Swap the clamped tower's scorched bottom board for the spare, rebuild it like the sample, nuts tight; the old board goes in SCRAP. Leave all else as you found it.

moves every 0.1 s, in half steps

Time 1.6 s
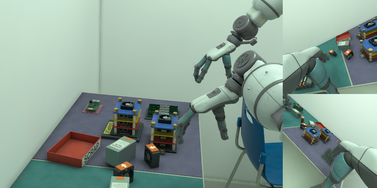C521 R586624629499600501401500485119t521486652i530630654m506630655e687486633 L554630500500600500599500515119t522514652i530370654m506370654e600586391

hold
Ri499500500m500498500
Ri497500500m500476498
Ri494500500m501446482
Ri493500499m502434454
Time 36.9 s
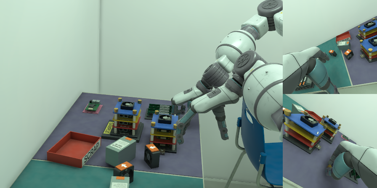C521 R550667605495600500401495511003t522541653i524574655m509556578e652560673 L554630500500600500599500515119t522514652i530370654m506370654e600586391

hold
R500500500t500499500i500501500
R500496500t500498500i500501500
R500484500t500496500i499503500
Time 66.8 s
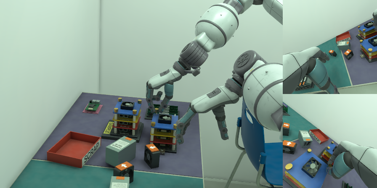C521 R523642581494600500400494497000t520544653i525573655m509554587e624528648 L554630500500600500599500515119t522514652i530370654m506370654e600586391

Rm500500496
hold
Rm500500496
hold
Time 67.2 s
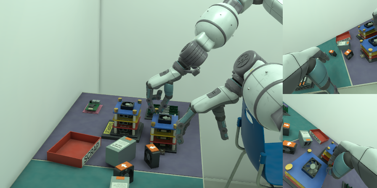C521 R522641581494600500400494496000t521543653i524573654m509554583e624527648 L554630500500600500599500515119t522514652i530370654m506370654e600586391

R502500501
Rm500501498
R501500502
hold
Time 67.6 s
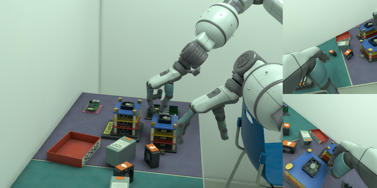C521 R523641581494600500400494496000t521543653i524573654m509554580e624527648 L554630500500600500599500515119t522514652i530370654m506370654e600586391

hold
hold
R501496498t504514496i502488496m500501499
R500492500t503512497i501490497e502488494
R500482500t503510497i501491497
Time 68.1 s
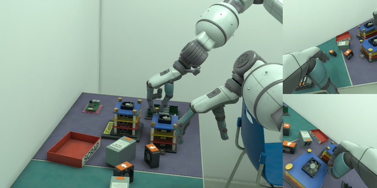C521 R523641581494600500400494496001t522543653i524573654m509556578e625526648 L554630500500600500599500515119t522514652i530370654m506370654e600586391

R503476503t502509498i501492498
R511478518t502508498i501493498
R521482535500502500500
R532492555498508499500t501507498i501493498
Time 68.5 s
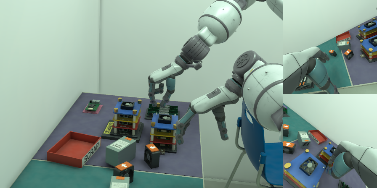C521 R524637584494600500400494497001t522543653i524574655m509556578e630524650 L554630499500600500599500515119t522514652i530370654m506370654e600586390

R541502573499514498500e562516544
R545514580501518498500e563524546
R544524576502518501500i501494498e560532545
R536540561502512501500t501506498e542540540
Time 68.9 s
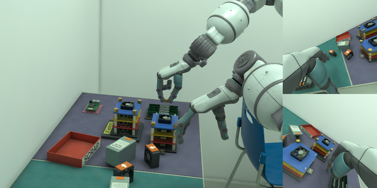C521 R534638601494600500401494509001t522543653i524574655m509556578e644530660 L554630500500600500599500515119t522514652i530370654m506370654e600586391

R525554543501506498500e522546532
R512572522e499556525
R503582509e480564517
R501580502e477564514
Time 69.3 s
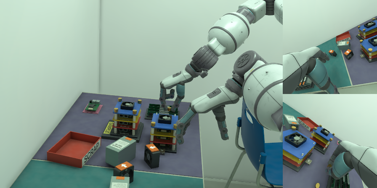C521 R537653607495600500401495511002t522543653i524574655m509556578e645542666 L554630500500600500599500515119t522514652i530370654m506370654e600586391

R502570501e483558514
R502558501e483548507
R501544502e488534505
R500528500
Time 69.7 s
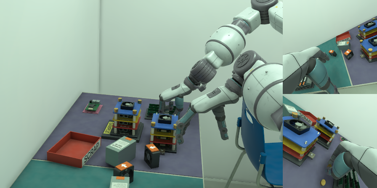C521 R538666607495600501401495511002t522543653i524574655m509556578e641552668 L554630500500600500599500515119t522514652i530370654m506370654e600586391

R501516498
R500506500
hold
hold
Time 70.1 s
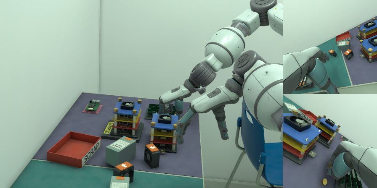C521 R537667607495600500401495511001t522543653i524574655m509556578e641553668 L554630500500600500599500515119t522514652i530370654m506370654e600586391

hold
R500502500t500503499i500497499
R500500500t500501500i500500501
Rt500499500i500501500
hold
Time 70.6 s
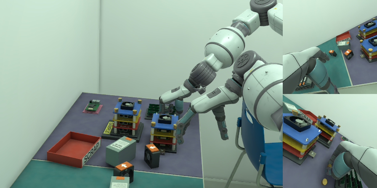C521 R537667607495600500401495511003t522542653i524576655m509556578e641553668 L554630500500600500599500515119t522514652i530370654m506370654e600586391

Rt500498500i500500499
R500496500t500498500i500501500
R500482500t500494500i499505500m500500501
R500466500t500494500i499505500m500500502
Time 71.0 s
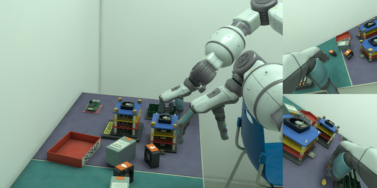C521 R537665607495600500401495511009t522538653i523578655m509556579e642553668 L554630500500600500599500515119t522514652i530370654m506370654e600586391

R501444498m500499509e516458494
R501428498m500499506e518444489
R499418498m500499509e521434485
R497416497m500500507e518430480
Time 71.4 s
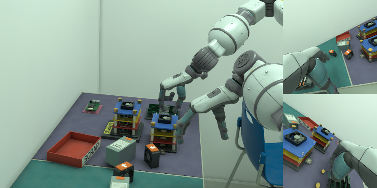C521 R538649607495600500401495511012t522535653i523581655m509554588e646542667 L554630500500600500599500515119t522514652i530370654m506370654e600586391

R494426486e506434475
R488440469e490448472
R479458444500510500500m499500502e457460462
R470472424500518500500e428462447
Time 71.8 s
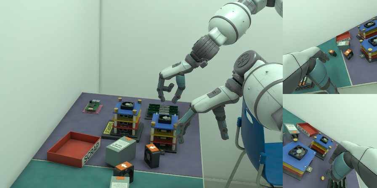C521 R535638598495600500401495516012t522535653i523581655m508554593e644531661 L554630500500600500599500515119t522514652i530370654m506370654e600586391

R466486411502524499500m500500501
R464494404502526501500
R463498399500526500500
R465500402500526500500
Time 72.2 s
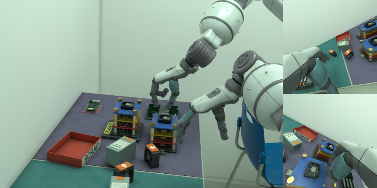C521 R527636578496600502406495535012t522535653i523581655m509554593e622523643 L554630500500600500599500515119t522514652i530370654m506370654e600586391

R466502404500524500500e408504423
R468504411499524502500e419542451
R474510426499520502500e430558469
R478516441500514500500e442558477
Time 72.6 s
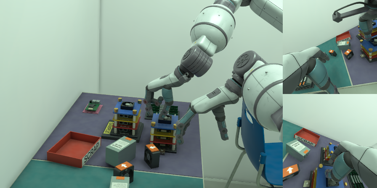C521 R521638561495600503413495548012t522535653i523581655m509554593e604528630 L554630499500600500599500515119t522514652i530370654m506370654e600586391

R483520459e458552487
R491524474e473536492
R495518488
R499512496
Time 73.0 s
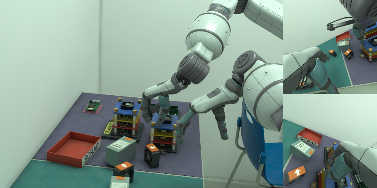C521 R518642554496600503414495551012t522535653i523581655m509554593e597536627 L554630500500600500599500515119t522514652i530370654m506370654e600586391

R502506501
hold
hold
hold
Rt500502500i501497500
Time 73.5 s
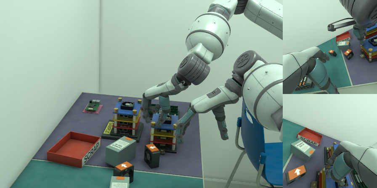C521 R519643554496600503414495550012t522535653i523581655m509554593e597536627 L554630500500600500599500515119t522514652i530370654m506370654e600586391

Rt500504500i501495500
hold
Rt499503500i500495500
Rt499503500i500495500
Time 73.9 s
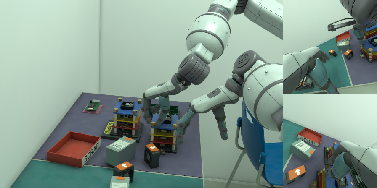C521 R519643554496600503414495550005t521539653i524575655m509554593e597536627 L554630500500600500599500515119t522514652i530370654m506370654e600586391

Ri500495500
Rt500503500i500499500
Rt500499500i500498499
Rt501505499i501492498m500500498
Rt501511497i502486496m500499496
Rt502515495i503483494
